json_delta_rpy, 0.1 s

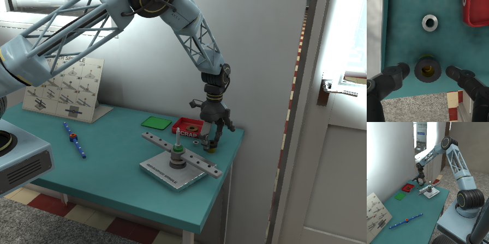R 747 -264 45, 0 0 -100, 100 3 0, 59, tips 0 -42 176, 30 125 157, 0 40 178, -30 122 159. Camera -197 -794 669, 73 52 -45, 58 -81 1

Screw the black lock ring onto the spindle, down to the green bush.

{}
